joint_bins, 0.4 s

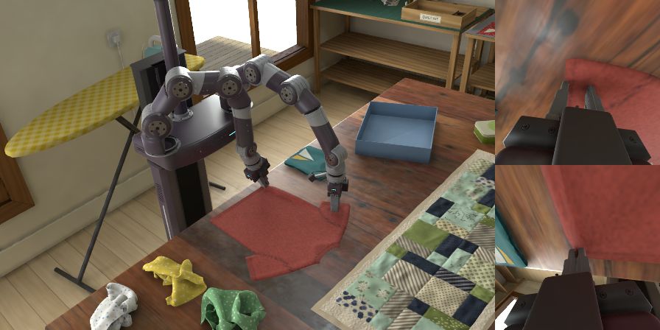R joints -54 39 47 94 -36 -20 92, 239 131 30, 1 35 -94, -3 -94 -35, 5. L joints 2 60 33 55 0 32 27, 531 210 14, 1 0 -100, 48 -88 0, 32. Torso joints 784. Base. Camera 1376 -995 1214, -61 56 -56, 72 69 -9

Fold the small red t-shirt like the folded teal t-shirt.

128 127 129 128 129 128 127 16 128 124 129 131 128 128 128 87 128 128 128 128
